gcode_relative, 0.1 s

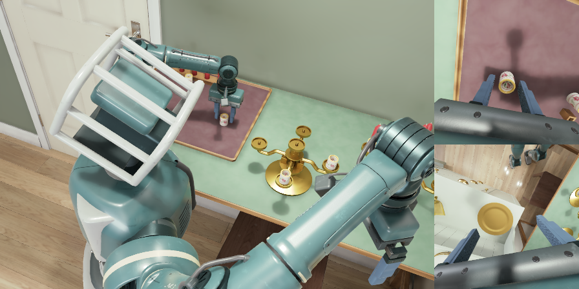R 372 -304 473, 0 0 -100, 0 100 0, 110. L 354 484 38, 0 0 -100, -86 51 0, 45. Base. Camera 58 -603 1040, 17 68 -71, 98 -20 4

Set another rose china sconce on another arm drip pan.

T2 G91 G1 X-0.2 Y-0.5 Z-0.6
